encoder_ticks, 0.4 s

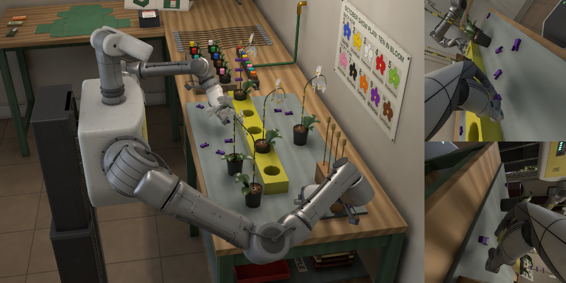R joints 52 28 -33 74 107 -97 -136, 637 -47 42, 14 69 -71, -98 21 0, 15, tips 16 29 122, 18 72 123, 7 47 81, -11 43 72. L joints -16 71 15 117 104 -66 -84, 453 494 52, 40 3 -92, -6 100 0, 0, tips 18 -42 122, 19 -65 123, 7 -49 67, -11 -47 60. Torso joints 696. Base. Camera 125 -1339 1163, 12 83 -54, 99 -16 -2
2644,2367,1668,2893,3267,942,502,15,16,29,122,18,72,123,7,47,81,-11,43,72,1864,2857,2220,3375,3231,1302,1097,0,18,-42,122,19,-65,123,7,-49,67,-11,-47,60,696,0,0,2048

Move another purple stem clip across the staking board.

2644,2367,1668,2893,3267,942,502,15,16,29,122,17,73,124,7,47,81,-11,43,72,1876,2832,2177,3341,3230,1282,1022,0,22,-67,108,24,-42,110,7,-48,68,-11,-47,60,697,0,0,2048
